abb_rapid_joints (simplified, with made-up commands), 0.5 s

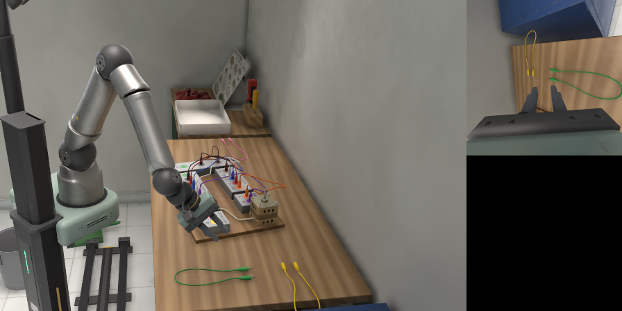R joints 80 24 -15 119 80 36 -35, 127 -535 1029, 47 -44 -76, -64 42 -64, 26. Torso joints 579. Base. Camera -732 -1239 1805, 71 55 -43, 63 -77 5
MoveAbsJ [79.9,24.4,-14.7,118.9,80.3,35.5,-34.7], v10, fine, tool0;
g_MoveTo 25.7;
Set_torso [579.0];
Set_base [0.0,0.0,0.0];

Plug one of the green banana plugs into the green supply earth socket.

MoveAbsJ [80.5,29.7,-11.9,120.8,101.4,33.6,-13.9], v100, fine, tool0;
Set_base [0.2,0.2,0.0];
